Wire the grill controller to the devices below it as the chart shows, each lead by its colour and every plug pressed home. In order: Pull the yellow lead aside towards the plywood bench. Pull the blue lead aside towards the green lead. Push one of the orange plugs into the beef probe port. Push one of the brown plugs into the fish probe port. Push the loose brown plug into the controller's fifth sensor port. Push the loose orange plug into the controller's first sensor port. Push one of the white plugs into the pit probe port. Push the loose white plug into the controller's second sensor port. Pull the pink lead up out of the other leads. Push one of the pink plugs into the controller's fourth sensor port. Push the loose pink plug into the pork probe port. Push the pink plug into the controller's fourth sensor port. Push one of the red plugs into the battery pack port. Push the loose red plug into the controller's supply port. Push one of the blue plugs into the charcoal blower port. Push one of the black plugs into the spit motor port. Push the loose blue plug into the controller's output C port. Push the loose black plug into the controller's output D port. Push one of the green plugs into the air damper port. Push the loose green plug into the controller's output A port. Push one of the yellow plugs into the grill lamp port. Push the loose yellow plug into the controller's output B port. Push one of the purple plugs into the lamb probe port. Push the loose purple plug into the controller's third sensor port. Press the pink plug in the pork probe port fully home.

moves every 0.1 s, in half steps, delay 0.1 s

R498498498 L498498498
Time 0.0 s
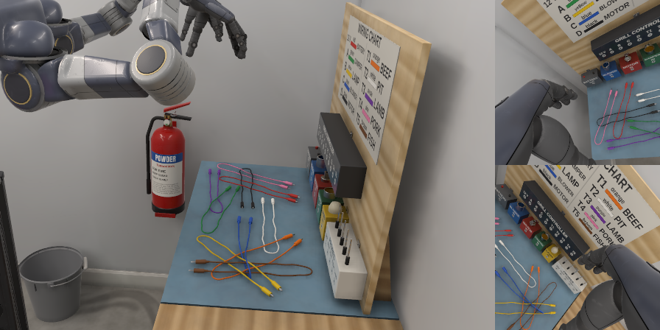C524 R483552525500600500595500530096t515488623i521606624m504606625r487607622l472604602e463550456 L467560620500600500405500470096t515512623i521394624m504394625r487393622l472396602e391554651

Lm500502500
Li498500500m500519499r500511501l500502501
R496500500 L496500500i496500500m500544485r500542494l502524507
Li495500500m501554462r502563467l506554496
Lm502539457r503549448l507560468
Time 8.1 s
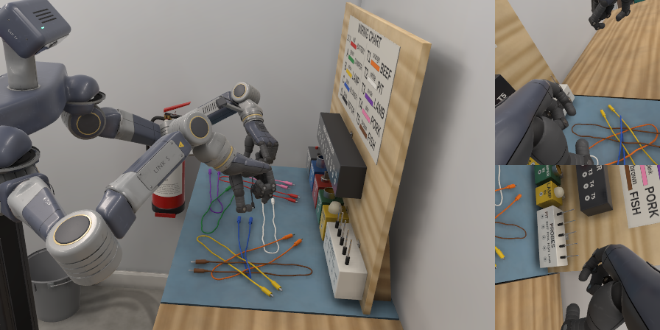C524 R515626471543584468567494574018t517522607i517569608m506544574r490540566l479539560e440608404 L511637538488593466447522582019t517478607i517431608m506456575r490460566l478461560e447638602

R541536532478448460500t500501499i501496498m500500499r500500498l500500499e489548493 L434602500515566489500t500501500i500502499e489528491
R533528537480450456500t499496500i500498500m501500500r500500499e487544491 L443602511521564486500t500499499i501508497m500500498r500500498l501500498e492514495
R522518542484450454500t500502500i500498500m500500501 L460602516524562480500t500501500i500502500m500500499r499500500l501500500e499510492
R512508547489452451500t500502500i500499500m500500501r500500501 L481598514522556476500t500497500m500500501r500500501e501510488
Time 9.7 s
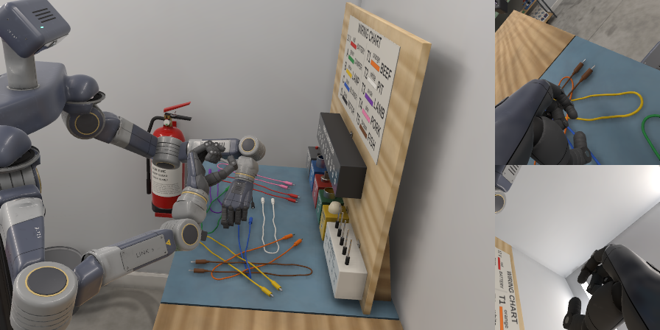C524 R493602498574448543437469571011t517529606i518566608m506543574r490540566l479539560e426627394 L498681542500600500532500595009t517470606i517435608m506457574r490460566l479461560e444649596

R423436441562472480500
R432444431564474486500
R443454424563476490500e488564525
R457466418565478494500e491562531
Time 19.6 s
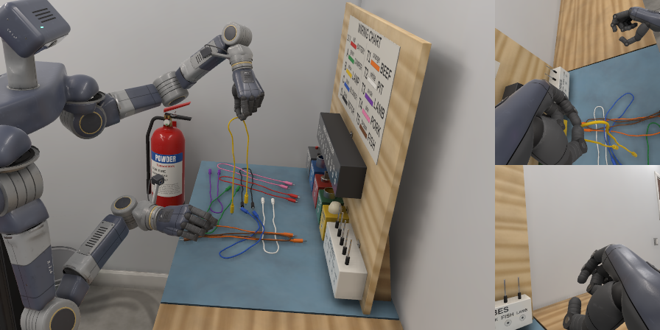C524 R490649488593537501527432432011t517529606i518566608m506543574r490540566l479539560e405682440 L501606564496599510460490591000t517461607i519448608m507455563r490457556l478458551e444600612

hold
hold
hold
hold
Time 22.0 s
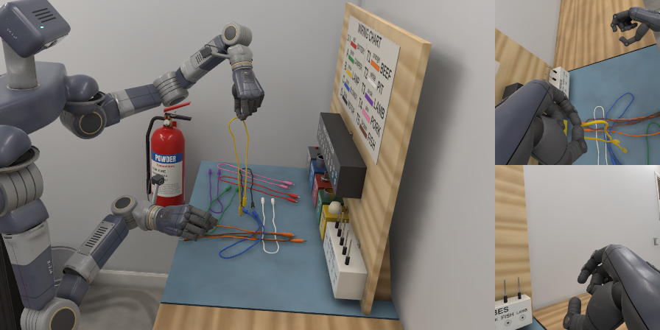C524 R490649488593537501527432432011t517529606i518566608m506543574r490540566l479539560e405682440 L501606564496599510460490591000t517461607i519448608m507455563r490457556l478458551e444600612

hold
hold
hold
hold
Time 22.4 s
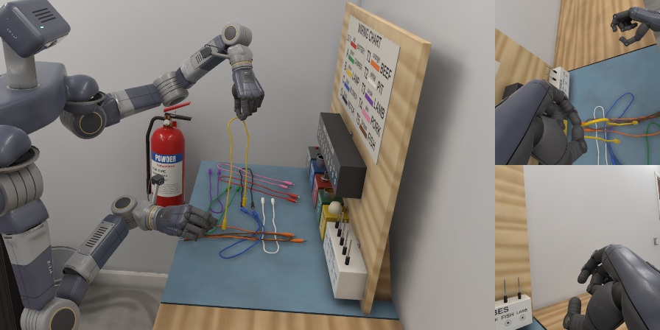C524 R490649488593537501527432432011t517529606i518566608m506543574r490540566l479539560e405682440 L501606564496599510460490591000t517461607i519448608m507455563r490457556l478458551e444600612

hold
hold
hold
hold
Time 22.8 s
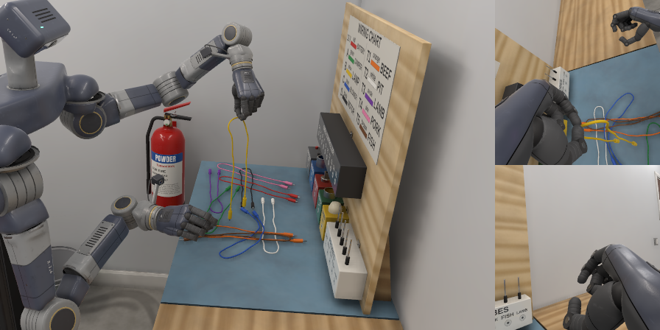C524 R490649488593537501527432432011t517529606i518566608m506543574r490540566l479539560e405682440 L501606564496599510460490591000t517461607i519448608m507455563r490457556l478458551e444600612

hold
hold
hold
hold
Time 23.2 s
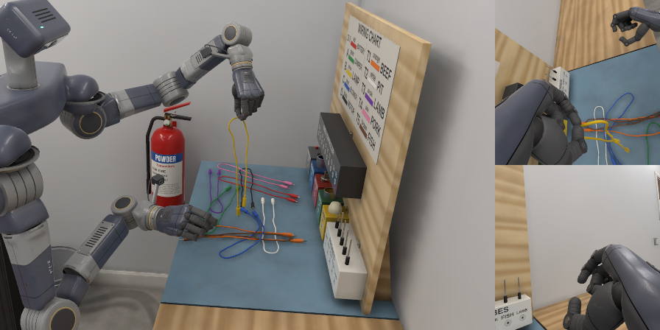C524 R490649488593537501527432432011t517529606i518566608m506543574r490540566l479539560e405682440 L501606564496599510460490591000t517461607i519448608m507455563r490457556l478458551e444600612

hold
hold
hold
hold
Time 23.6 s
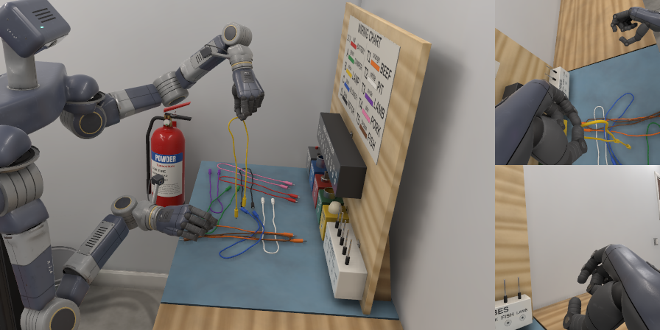C524 R490649488593537501527432432011t517529606i518566608m506543574r490540566l479539560e405682440 L501606564496599510460490591000t517461607i519448608m507455563r490457556l478458551e444600612

hold
hold
hold
hold
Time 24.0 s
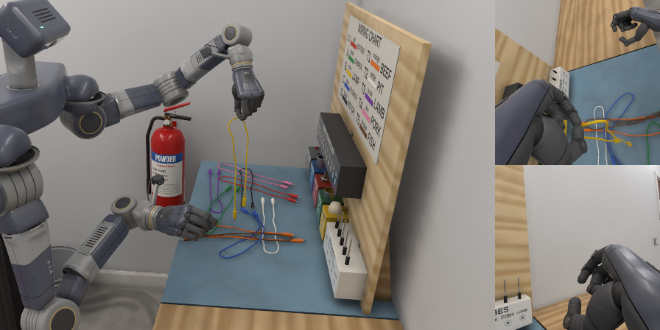C524 R490649488593537501527432432011t517529606i518566608m506543574r490540566l479539560e405682440 L501606564496599510460490591000t517461607i519448608m507455563r490457556l478458551e444600612

hold
hold
hold
hold
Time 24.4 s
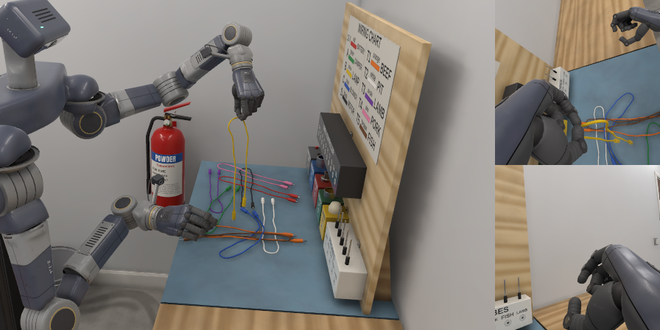C524 R490649488593537501527432432011t517529606i518566608m506543574r490540566l479539560e405682440 L501606564496599510460490591000t517461607i519448608m507455563r490457556l478458551e444600612

hold
hold
hold
hold
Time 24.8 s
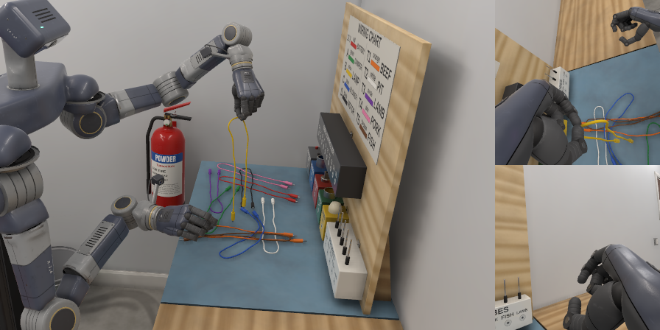C524 R490649488593537501527432432011t517529606i518566608m506543574r490540566l479539560e405682440 L501606564496599510460490591000t517461607i519448608m507455563r490457556l478458551e444600612

hold
hold
hold
hold
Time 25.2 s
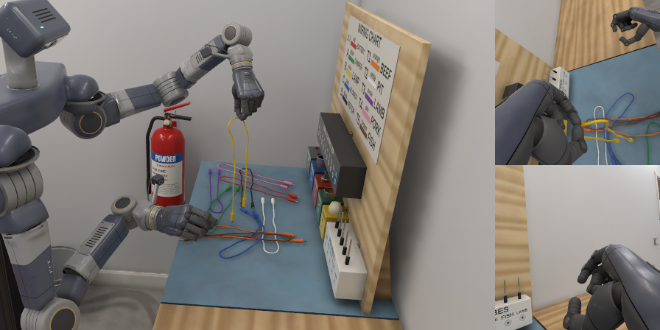C524 R490649488593537501527432432011t517529606i518566608m506543574r490540566l479539560e405682440 L501606564496599510460490591000t517461607i519448608m507455563r490457556l478458551e444600612

hold
hold
hold
hold
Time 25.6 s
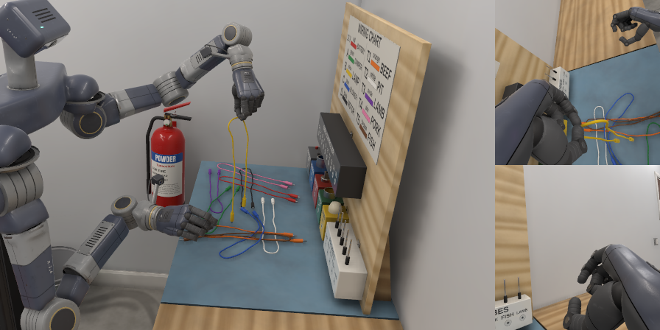C524 R490649488593537501527432432011t517529606i518566608m506543574r490540566l479539560e405682440 L501606564496599510460490591000t517461607i519448608m507455563r490457556l478458551e444600612

hold
hold
hold
hold
Le507508495
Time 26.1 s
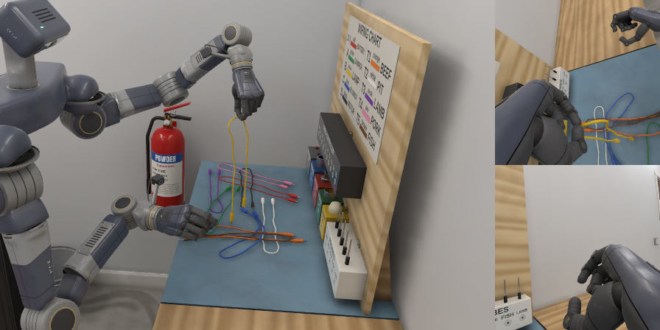C524 R490649488593537501527432432011t517529606i518566608m506543574r490540566l479539560e405682440 L501606564496599510460490591000t517461607i519448608m507455563r490457556l478458551e444600612

Le515518487
Le518524484
hold
hold
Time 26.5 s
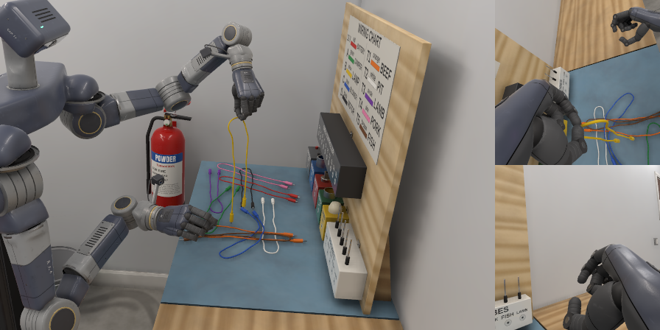C524 R490649488593537501527432432011t517529606i518566608m506543574r490540566l479539560e405682440 L501606564496599509460490591000t517461607i519448608m507455563r490457556l478458551e446604610

hold
hold
B500496500
B500487500
B500473500
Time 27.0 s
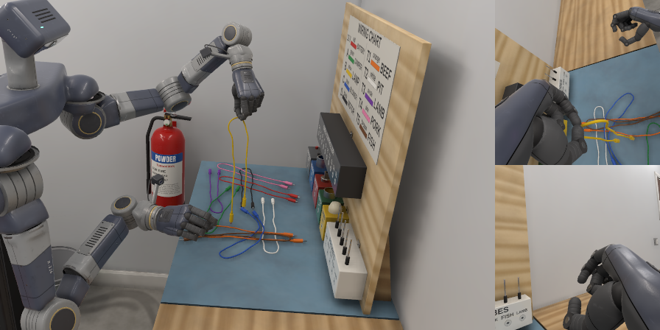C524 R490649487593536500527431432011t517529606i518566608m506543574r490540566l479539560e405682439 L501606564496599509460490591000t517461607i519448608m507455563r490457556l478458551e446604609

B500460500
B500450501
B500443501
R498500500500500500500 B501439500
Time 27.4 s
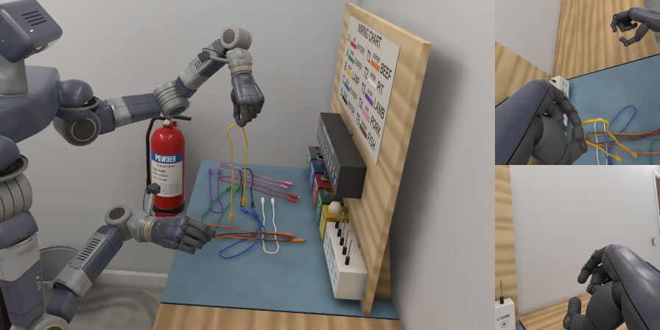C524 R489649471593537500527432432011t517529606i518566608m506543574r490540566l479539560e404682423 L501606547496599509459490591000t517461607i519448608m507455563r490457556l478458551e446604593

B501439500
B500442501
R498498500 B500447501
B500455500
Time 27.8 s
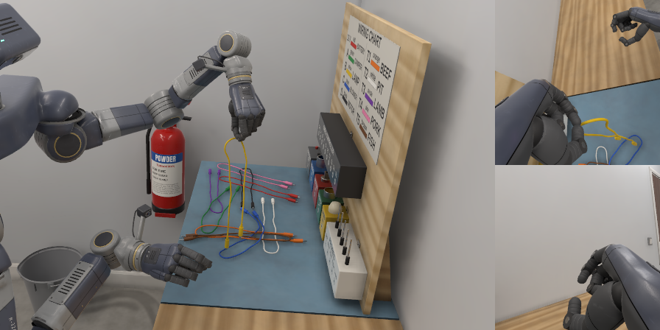C524 R489649445593537501527432432011t517529606i518566608m506543574r490540566l479539560e405682397 L500606521496599510459489591000t517461607i519448608m507455563r490457556l478458551e445604567

B500465500
B500478500
B500491500
hold
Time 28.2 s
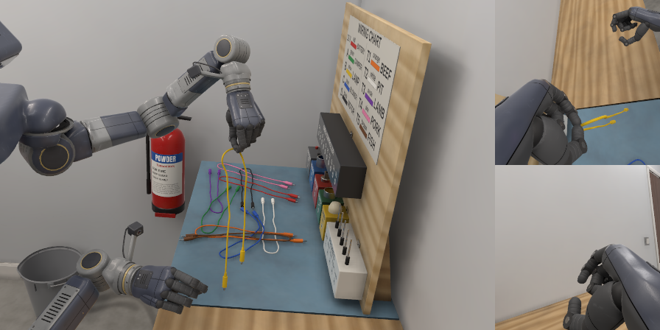C524 R488649428593537501527432432011t517529606i518566608m506543574r490540566l479539560e404682381 L499606504496599510459489591000t517461607i519448608m507455563r490457556l478458551e444604551

hold
hold
hold
hold
